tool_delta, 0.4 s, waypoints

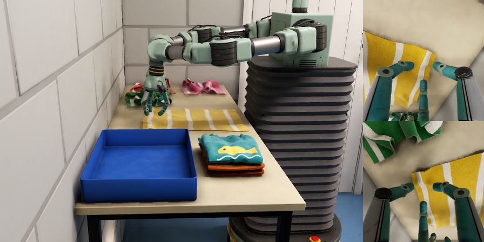R -121 432 1642, -11 99 -1, 74 7 -67, 46, tips 0 -31 147, 27 15 146, -27 16 146. L -113 432 1433, -11 99 -1, -64 -7 -77, 45, tips 0 31 147, 27 -15 147, -26 -15 147. Base. Camera 506, 0 31 95, 100 -1 0

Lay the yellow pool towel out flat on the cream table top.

R506507413497503500499t500500500i500500500m500500500 L504491413503503500499t500500500i500500500m500499500
